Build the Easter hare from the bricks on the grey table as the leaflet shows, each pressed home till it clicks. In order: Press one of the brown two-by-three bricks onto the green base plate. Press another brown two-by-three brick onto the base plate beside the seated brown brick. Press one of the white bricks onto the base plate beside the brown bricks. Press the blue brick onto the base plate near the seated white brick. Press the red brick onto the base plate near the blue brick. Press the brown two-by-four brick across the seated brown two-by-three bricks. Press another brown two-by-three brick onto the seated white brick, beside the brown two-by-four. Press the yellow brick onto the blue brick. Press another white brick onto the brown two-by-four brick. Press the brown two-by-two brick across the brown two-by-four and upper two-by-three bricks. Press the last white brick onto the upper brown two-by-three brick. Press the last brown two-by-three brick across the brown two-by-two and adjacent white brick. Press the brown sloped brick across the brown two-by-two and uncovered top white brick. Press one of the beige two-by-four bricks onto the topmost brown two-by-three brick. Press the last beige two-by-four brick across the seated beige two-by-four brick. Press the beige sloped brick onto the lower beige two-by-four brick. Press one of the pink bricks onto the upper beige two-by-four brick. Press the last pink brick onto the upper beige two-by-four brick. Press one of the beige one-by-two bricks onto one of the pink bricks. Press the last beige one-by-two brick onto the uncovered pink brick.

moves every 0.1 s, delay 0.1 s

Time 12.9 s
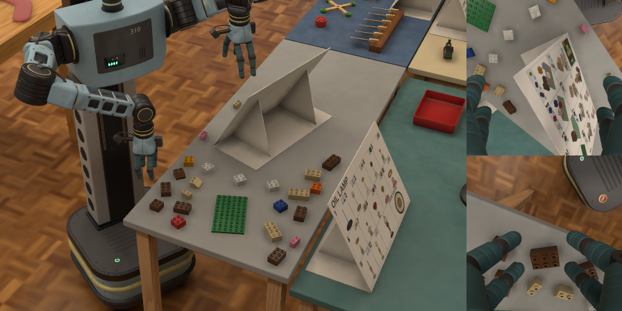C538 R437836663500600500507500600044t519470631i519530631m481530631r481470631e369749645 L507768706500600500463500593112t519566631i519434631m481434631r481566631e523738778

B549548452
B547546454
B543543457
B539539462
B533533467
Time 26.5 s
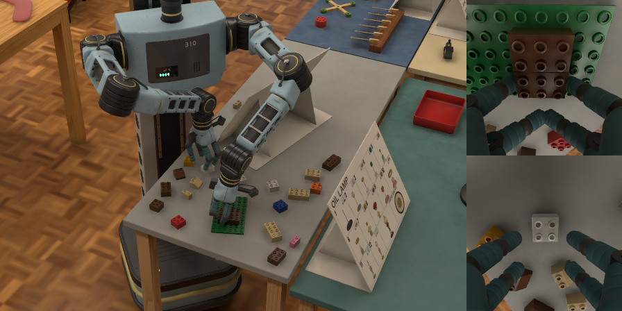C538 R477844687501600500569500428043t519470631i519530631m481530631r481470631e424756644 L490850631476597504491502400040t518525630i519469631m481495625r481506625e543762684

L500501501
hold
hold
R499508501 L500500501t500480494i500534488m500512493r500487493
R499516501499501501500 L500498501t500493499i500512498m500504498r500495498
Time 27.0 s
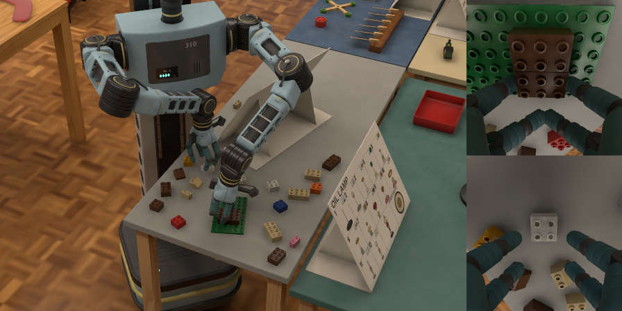C538 R477845687501600500569500428043t519470631i519530631m481530631r481470631e424756644 L490850631476597504491502400040t518525630i519469631m481495625r481506625e543762684

R499521500 L500497501t500501500i500499500m500499500r500501500
R499518500t500506501i500495501m500494500r500506500 L500495501t500503500i500497500m500497500r500503500
R499513501t500512501i500489501m500487500r500512500 L499489501t500505500i500496500m500496500r500505500
R499507501500500499500t500512500i500489501m500487500r500512500 L500482502t500513500i500488499m500476504r500523504
Rt500507500i500489500m500492500r500508500 L505478503t500511501i500490500m500474505r500525505
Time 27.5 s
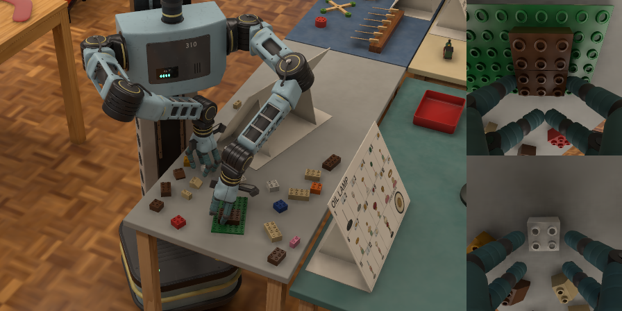C538 R477851687499600499569500427034t519476632i519526631m481525631r481475631e426760644 L490848631475597504491502400047t518529630i519465631m481492625r481509626e544761684

Rt500501499i500500499m500494499r500506499 L512477506500499499500t500505500i500497499m500477504r500522504
Rt500507497i500489496m500492497r500507497 L526478510500499497500i500504500m500486502r500513502
R500500501t500517493i500475490m500480491r500520491 L541480515500498495500t500499500
R500495500500502500500t500525489i500463481m500470483r500529483 L555482520500497493500
R502490498500505500500t500526487i500460478m500473482r500527483 L565484523500496492500r500502500e534479532
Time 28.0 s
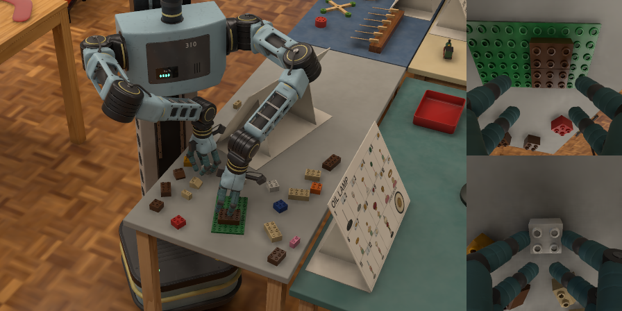C538 R477852687500600500569500427026t519481631i519523631m481510629r481489628e426760644 L497840634478597503492501400061t518538630i519461631m481465631r481535631e550755689

R504487492500516500500t500526488m500478486r500522486 L570485525500496491500m500499500e534479537
R508487486500529501500 L572486526500496491500e533483540
R512488478500544501500t500525489 L570486526500497491500m500499500e533495542
R515489473500555501500 L566487524500497491500e530500542
R518489467499561500500 L558489521500496491500e523503535
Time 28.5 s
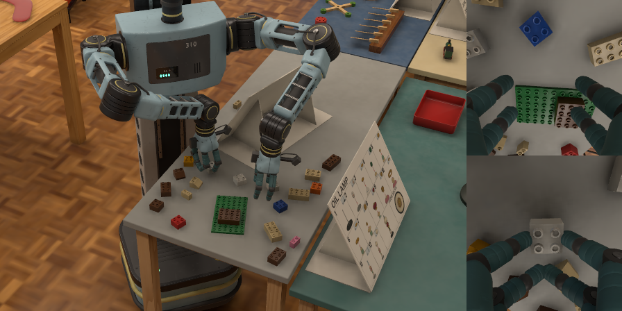C538 R479848683499600500546500411025t519482630i519523631m481505626r481494626e424759643 L525833643489599501498500400060t518538631i519462631m481463631r481537631e565747704

R520489462499563500500 L549491518500496491500e518506530
R522490459499564500500 L536493514500497493500e513506523
R523491458499564501500 L525495510500498494500
R523491459498564501500 L514497506
R522492460498564501500
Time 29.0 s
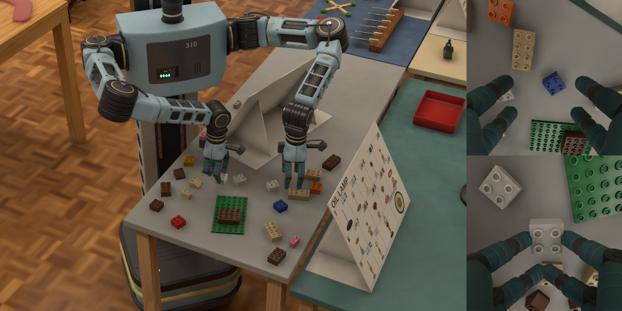C538 R488843667498600501459500409025t519482630i519523631m481505626r481494626e423760643 L545830650498600500503500400060t518538631i519462631m481463631r481537631e573749717

R520494463497564500500
R518496467498563500500
R515498472497558500500
R513501477498550500500
R509507483498535500500
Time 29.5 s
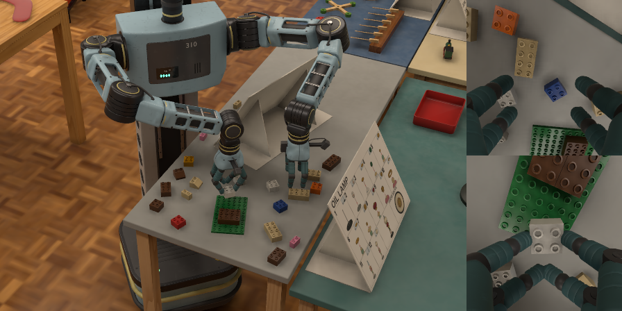C538 R497841652496600501403497476025t519482630i519523631m481505626r481494626e427761645 L547830651500600500503500400060t518538631i519462631m481463631r481537631e573749718

R506513489499521500500
R502517494
R500517498499504499500
R499512500
hold
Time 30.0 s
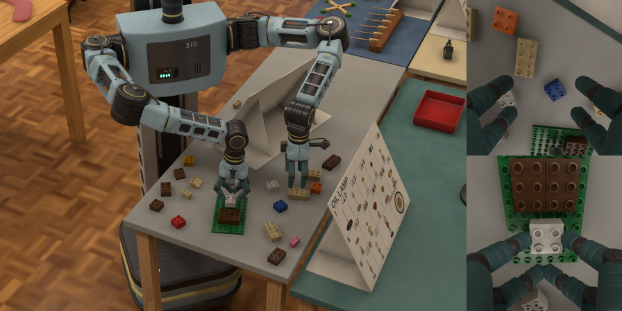C538 R500846647496600501400496509025t519482630i519523631m481505626r481494626e430765646 L547830651500600500503500400060t518538631i519462631m481463631r481537631e573749718

R499502501
hold
hold
hold
R499502499
R498505497
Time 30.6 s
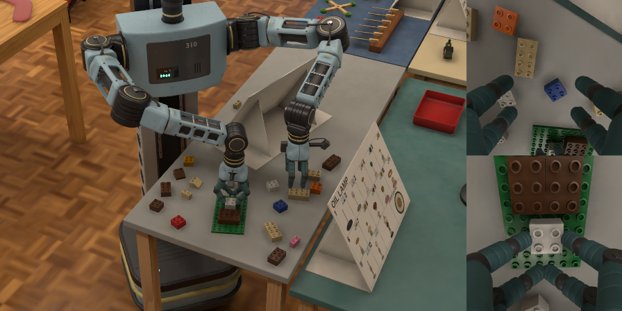C538 R500848647497600500400497509025t519482630i519523631m481505626r481494626e430766646 L547830651500600500503500400060t518538631i519462631m481463631r481537631e573749718

R498505495
R497503495
R499501497
R500500499
R501500502
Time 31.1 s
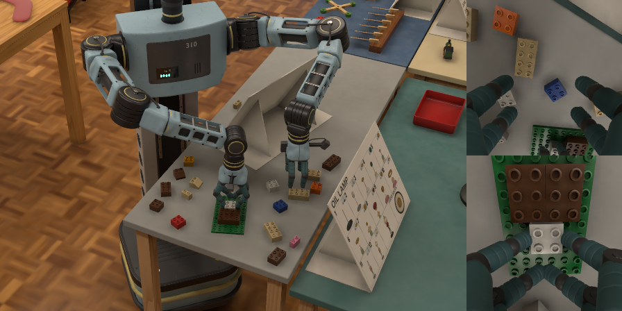C538 R500850645497600500400497509025t519482630i519523631m481505626r481494626e430767646 L547830651500600500503500400060t518538631i519462631m481463631r481537631e573749718

R499500503
R498503502
R498507500
R498510500
R498512500
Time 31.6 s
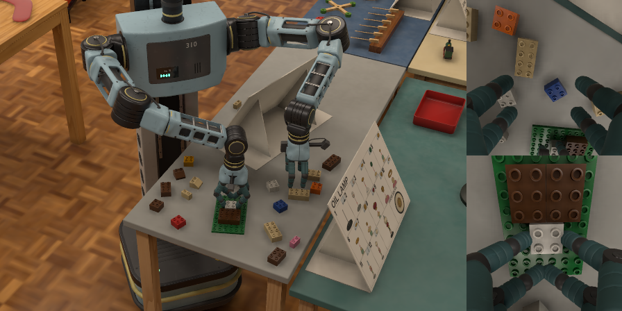C538 R500850646497600500400497509025t519482630i519523631m481505626r481494626e430767646 L547830651500600500503500400060t518538631i519462631m481463631r481537631e573749718

R498511500
R498509500
R498505500
R498501500
R498500500
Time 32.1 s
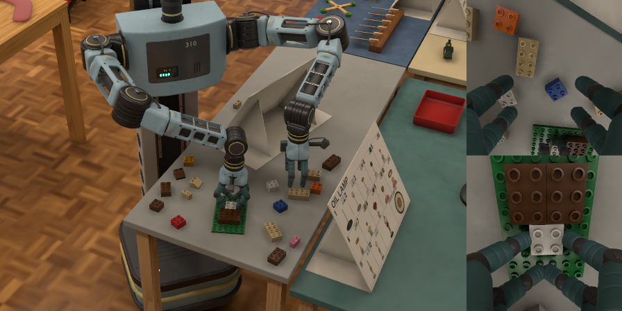C538 R500851646497600499400497509025t519482630i519523631m481505626r481494626e431768647 L547829651500600500503500400060t518538631i519462631m481463631r481537631e573749718

hold
hold
R498500500t500520492i500468486m500484490r500517490
R498499500t500507498i500489497m500494497r500506497
R498498500t500499500i500501500m500501500r500499500
R498496500t500497500i500503500m500503500r500497500
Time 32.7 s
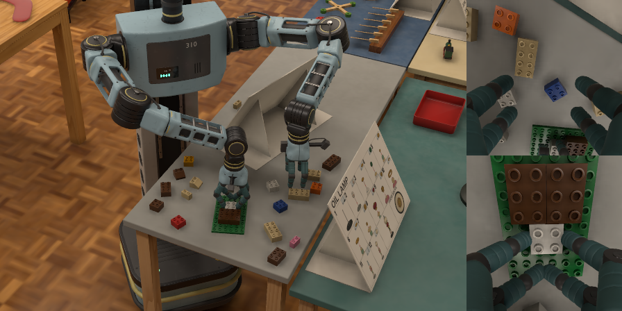C538 R500851646497600500400497509026t519482630i519523631m481505627r481494626e430767646 L547830651500600500503500400060t518538631i519462631m481463631r481537631e573749718

R499490500t500495500i500504500m500505500r500495500
R498483500t500489500i500510499m500517503r500484503
R494478498500501500500t500491500i500507499m500519503r500482503
R487476495500502500500t500495500i500501499m500516503r500484503
R474477487500504500500i500498500m500510502
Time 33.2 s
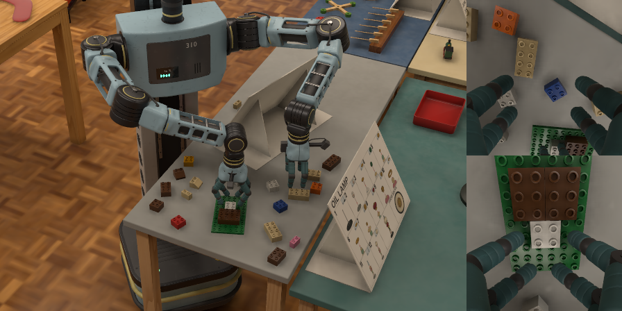C538 R499846645497600500401497510045t519471631i519532631m481519629r481481629e429765646 L547830651500600500503500400060t518538631i519462631m481463631r481537631e573749718

R460480480500507500500r500495501e461482486
R447481473500509499500m500503501r500497501e449480485 Le499500498
R438483469500510499500i500499500
R432484466500511499500
R431484466500511500500m500501500
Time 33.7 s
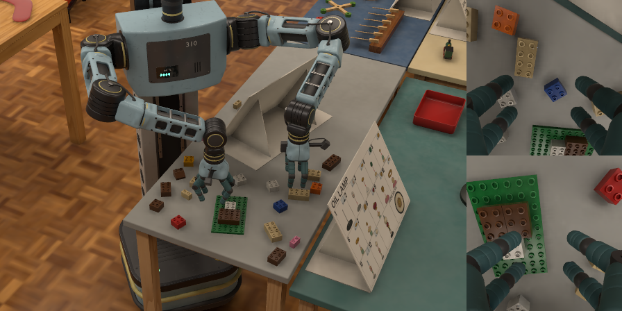C538 R483838637498600500402498519044t519470631i519530631m481529631r481471631e412757640 L547830651500600500503500400060t518538631i519462631m481463631r481537631e573749718

R432485466500511500500
R435486468500511500500
R443488472500511500500
R452490476500510500500
R465492483500508500500
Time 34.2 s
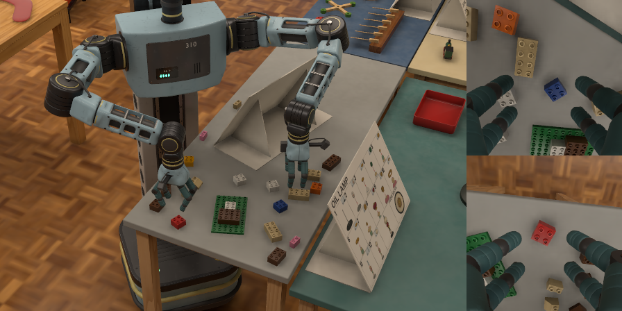C538 R457832623500600499406500534044t519470631i519530631m481529631r481471631e386753641 L547830651500600500503500400060t518538631i519462631m481463631r481537631e573749718

R475495488500506500500
R486497494
hold
hold
hold
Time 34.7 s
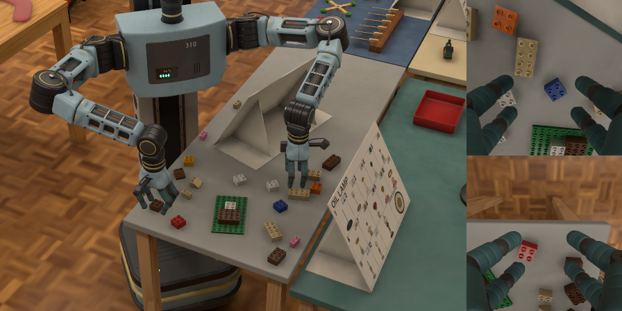C538 R447830618500600500409501542044t519470631i519530631m481529631r481471631e377753643 L547830651500600500503500400060t518538631i519462631m481463631r481537631e573749718

R500499501e504497499 L499499501
R500494501e503492499 L499495501e499496498
R499486501e503485499 L499487501e500488498
R499477501e502477499 L500477501e500479499
R499470501e502471500 L500469501e500472499
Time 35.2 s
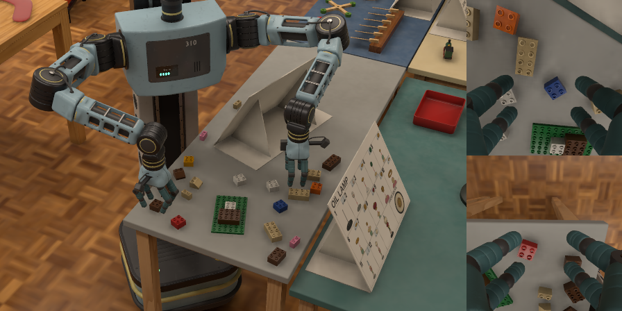C538 R447827618500600500409500542044t519470631i519530631m481529631r481471631e378751643 L546827651500600500503500400060t518538631i519462631m481463631r481537631e573748718

R499466501e501470500 L499466501e499470499
R500467501e501472500 L499467501e499471499
R500471500e501474499 L499471501e499474499
R500479500e503477499 L500479501e499476497
hold
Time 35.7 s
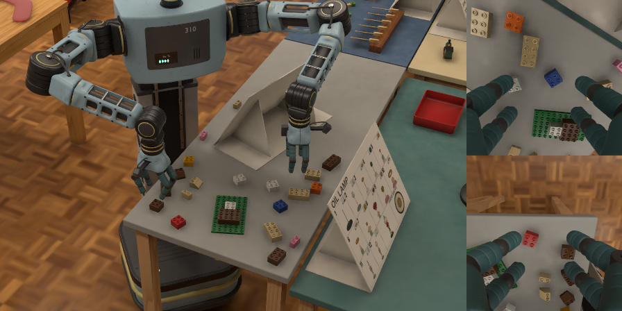C538 R447814618500600500409500542044t519470631i519530631m481529631r481471631e377739643 L546814651500600500503500400060t518538631i519462631m481463631r481537631e573736719

hold
R499499501
hold
L499498501
hold
L499499501t500497500i500502500m500502500r500498500
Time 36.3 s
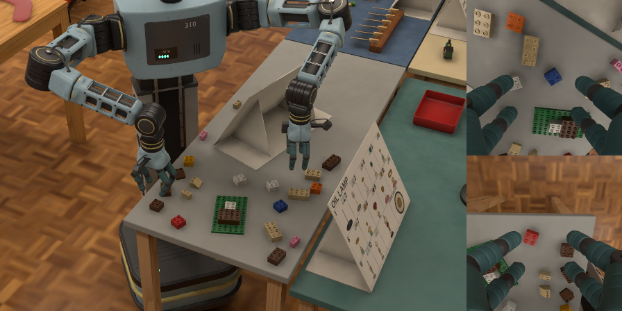C538 R447813618500600500409500542044t519470631i519530631m481529631r481471631e378735643 L547813651500600500503500400060t518538631i519462631m481463631r481537631e573732718

L497504499500497500500t500495500i500505500m500505500r500495500
L494512497500492500500t500495500
L489524494500485500500t500495500i500505500m500505500r500495500
L484536491500479500500t500499500i500501500m500501500r500499500
L478547488500475500500t500493499i500511498m500511498r500489498
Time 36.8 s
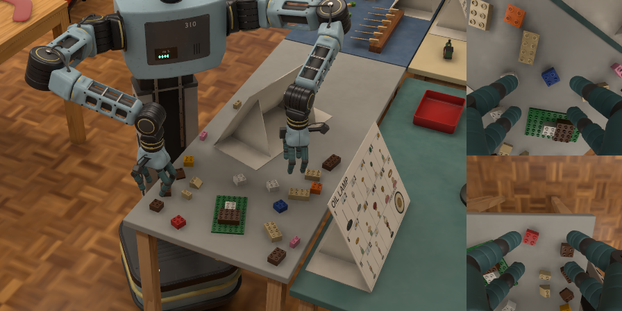C538 R447813618500600499409500542044t519470631i519530631m481529631r481471631e378735643 L544818649500600500513500401049t518532631i519467631m481468631r481532631e572733716

L475555486499474500500t500499500i500502500m500502500r500498500
L475555486499473500500t500493499i500511498m500511498r500489498
L477549488499473501500t500501501i500498501m500497501r500503501
L482538491499475501500
L487527494499480500500
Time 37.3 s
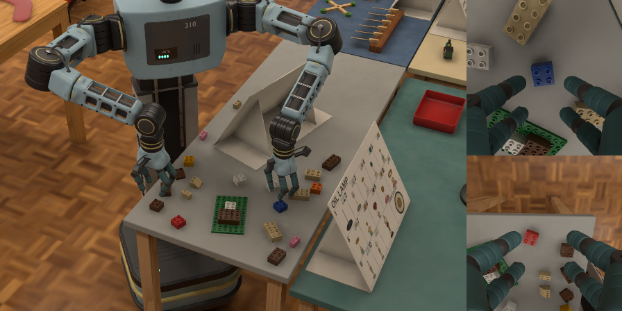C538 R447813618500600499409500542044t519470631i519530631m481529631r481471631e378735643 L535839644500600501549501413038t518528631i519473631m481474630r481526630e565742703

L492516497499486500500i500498500
hold
L498502500
hold
hold
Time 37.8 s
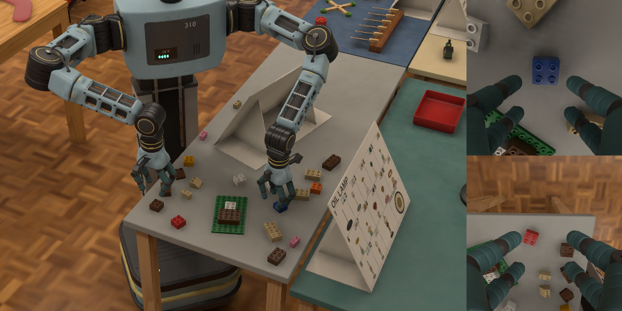C538 R447813618500600499409500542044t519470631i519530631m481529631r481471631e378735643 L533845642500600500562501422043t518529631i519470631m481470631r481530631e562747699

L499508500499502500500
L499515500499504500500
L500520501
L500518500t500494500i500506500m500506500r500494500e493507494
L500513501500501499500t500488500i500512500m500512500r500488500e494506495
Lt500487500i500512500m500512500r500488500e496503497
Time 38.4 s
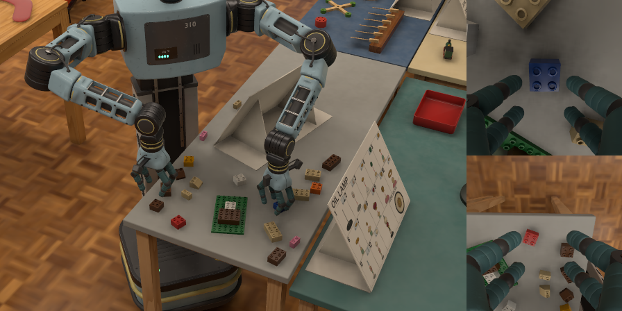C538 R447813618500600500409500542044t519470631i519530631m481529631r481471631e378735643 L533850642500600500559500419041t518528631i519471631m481471631r481529631e561750698

Lt500497500i500506500m500506500r500494500
L500501502t500492496i500514495m500512495r500488495
Lt500482491i500528487m500523488r500476488
L500499501t500475488i500536480m500531482r500469482
L496493502500502500500m500522487r500478487
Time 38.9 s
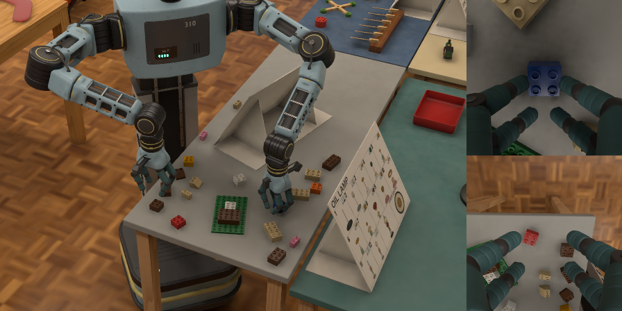C538 R447813618500600499409500542044t519470631i519530631m481529631r481471631e378735643 L532852642500600500559500419026t518521630i519479631m481490627r481510627e560751697

L490487503500505500500t500474489i500537480m500519490r500481489
L475484507500512500500
L458484512501520500500m500518489
L441486516501527500500
L429489520502530501500e476492478
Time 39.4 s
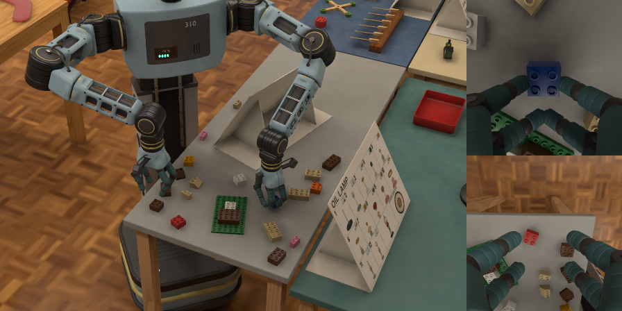C538 R447813618500600500409500542044t519470631i519530631m481529631r481471631e378735643 L526848643501600500549500413025t518520630i519479631m481495626r481505626e559748696

L424491521502531501500e469495475
L425494521502531501500
L434497518502530501500
L446502516502527501500
L464508511501518501500
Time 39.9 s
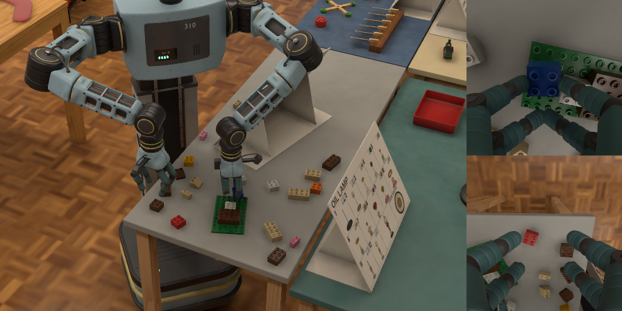C538 R447813618500600500409500542044t519470631i519530631m481529631r481471631e378735643 L497844651501600502508502400024t518520630i519479631m481495626r481505626e548746687

L480512507501510501500
L492510503
hold
L499502501
L500500501499500500500
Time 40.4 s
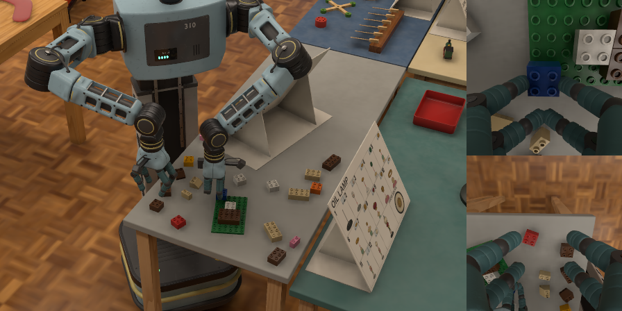C538 R447813618500600500409500542044t519470631i519530631m481529631r481471631e378735643 L487848654501600504491504400024t518520630i519479631m481495626r481505626e541749683

Lt500475489i500538479m500519488r500481488
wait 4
L501500501
hold
hold
L499502502
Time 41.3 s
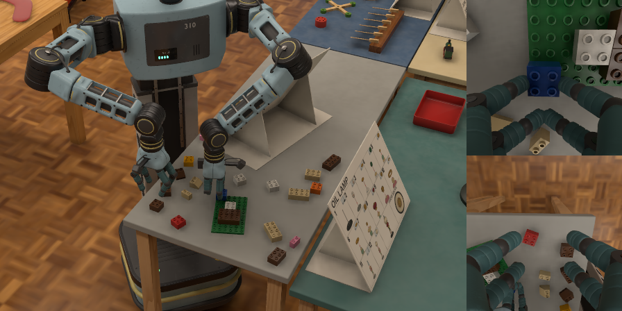C538 R447813618500600500409500542044t519470631i519530631m481529631r481471631e378735643 L487848654501600503491503400024t518520630i519479631m481495626r481505626e541749683

L498505503499499499500
L499505502
L501503500
L503500501
L502500503
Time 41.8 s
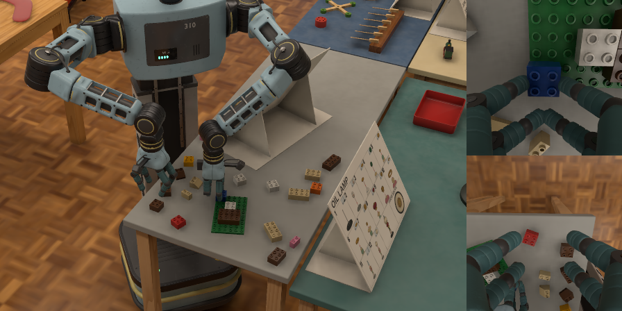C538 R447813618500600500409500542044t519470631i519530631m481529631r481471631e378735643 L487850654501600503492503400024t518520630i519479631m481495626r481505626e540750683

L500500503
L498500502
L498503501
L500507500
L501510500
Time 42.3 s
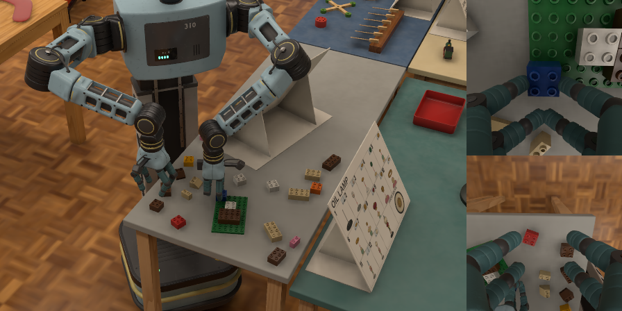C538 R447813618500600500409500542044t519470631i519530631m481529631r481471631e378735643 L487850654502600502492503400024t518520630i519479631m481495626r481505626e540750683

L502512501
L501510501
hold
L501505501
L501501501
